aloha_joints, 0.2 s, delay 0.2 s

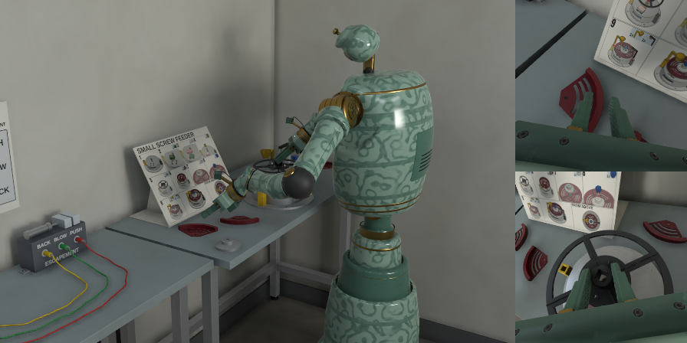R joints 67 27 -88 131 48 -98 -80, 412 11 160, 62 39 -68, 53 -85 -1, 31. L joints -8 62 -15 119 21 -61 -94, 454 422 61, 74 20 -64, 26 -96 1, 26. Torso joints 338. Base. Camera -705 1923 784, 51 -81 -29, -84 -54 0
[-0.134, 1.087, -0.256, 2.086, 0.358, -1.057, -1.646, 0.23, 1.173, 0.466, -1.535, 2.288, 0.843, -1.703, -1.397, 0.28, 0.338, 0.000, 0.000, 0.000]

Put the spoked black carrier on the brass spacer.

[-0.135, 1.087, -0.256, 2.086, 0.358, -1.057, -1.645, 0.23, 1.157, 0.473, -1.551, 2.274, 0.804, -1.673, -1.408, 0.00, 0.338, 0.000, 0.000, 0.000]
